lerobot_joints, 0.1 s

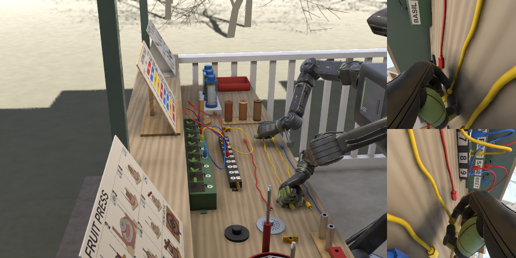R joints 72 70 -121 117 1 -81 68, 387 -463 24, 0 -74 -67, 100 -1 1, 2, tips 18 35 105, 18 59 107, 6 45 63, -10 44 56, -22 42 51. L joints 73 5 -123 98 37 -112 92, 398 120 1, 0 74 -67, -100 -1 -1, 0, tips 18 -37 104, 18 -61 106, 7 -43 71, -10 -40 63, -21 -40 56. Torso joints 403. Base. Camera 812 1384 886, -4 -92 -40, -100 5 -2
{"right_j1.pos": 72.3, "right_j2.pos": 70.1, "right_j3.pos": -121.4, "right_j4.pos": 117.0, "right_j5.pos": 1.2, "right_j6.pos": -81.5, "right_j7.pos": 68.3, "right_grip.pos": 2, "right_thumb_x.pos": 17.5, "right_thumb_y.pos": 35.3, "right_thumb_z.pos": 105.5, "right_index_x.pos": 18.2, "right_index_y.pos": 59.3, "right_index_z.pos": 107.2, "right_middle_x.pos": 6.0, "right_middle_y.pos": 44.6, "right_middle_z.pos": 62.5, "right_ring_x.pos": -9.8, "right_ring_y.pos": 43.7, "right_ring_z.pos": 56.0, "right_little_x.pos": -22.3, "right_little_y.pos": 41.6, "right_little_z.pos": 51.0, "left_j1.pos": 72.8, "left_j2.pos": 5.3, "left_j3.pos": -123.5, "left_j4.pos": 98.3, "left_j5.pos": 37.4, "left_j6.pos": -111.8, "left_j7.pos": 91.6, "left_grip.pos": 0, "left_thumb_x.pos": 17.7, "left_thumb_y.pos": -36.8, "left_thumb_z.pos": 104.2, "left_index_x.pos": 18.2, "left_index_y.pos": -60.8, "left_index_z.pos": 106.4, "left_middle_x.pos": 6.6, "left_middle_y.pos": -43.5, "left_middle_z.pos": 70.6, "left_ring_x.pos": -9.7, "left_ring_y.pos": -40.2, "left_ring_z.pos": 62.6, "left_little_x.pos": -20.9, "left_little_y.pos": -39.7, "left_little_z.pos": 56.4, "t1.pos": 402.7, "forward.pos": 0.0, "left.pos": 0.0, "turn_left.pos": 0.0}

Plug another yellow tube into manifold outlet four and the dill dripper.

{"right_j1.pos": 72.4, "right_j2.pos": 70.1, "right_j3.pos": -121.3, "right_j4.pos": 117.0, "right_j5.pos": 1.2, "right_j6.pos": -81.5, "right_j7.pos": 68.2, "right_grip.pos": 0, "right_thumb_x.pos": 18.8, "right_thumb_y.pos": 44.3, "right_thumb_z.pos": 101.2, "right_index_x.pos": 19.9, "right_index_y.pos": 50.3, "right_index_z.pos": 102.2, "right_middle_x.pos": 6.0, "right_middle_y.pos": 44.7, "right_middle_z.pos": 62.5, "right_ring_x.pos": -9.9, "right_ring_y.pos": 43.8, "right_ring_z.pos": 55.8, "right_little_x.pos": -22.0, "right_little_y.pos": 41.6, "right_little_z.pos": 51.2, "left_j1.pos": 72.4, "left_j2.pos": 5.2, "left_j3.pos": -123.8, "left_j4.pos": 98.1, "left_j5.pos": 37.5, "left_j6.pos": -111.2, "left_j7.pos": 91.3, "left_grip.pos": 0, "left_thumb_x.pos": 19.5, "left_thumb_y.pos": -52.4, "left_thumb_z.pos": 94.7, "left_index_x.pos": 22.1, "left_index_y.pos": -42.2, "left_index_z.pos": 94.9, "left_middle_x.pos": 6.6, "left_middle_y.pos": -43.5, "left_middle_z.pos": 68.3, "left_ring_x.pos": -9.7, "left_ring_y.pos": -40.2, "left_ring_z.pos": 60.3, "left_little_x.pos": -20.4, "left_little_y.pos": -40.3, "left_little_z.pos": 55.1, "t1.pos": 402.4, "forward.pos": -0.1, "left.pos": 0.0, "turn_left.pos": 0.0}
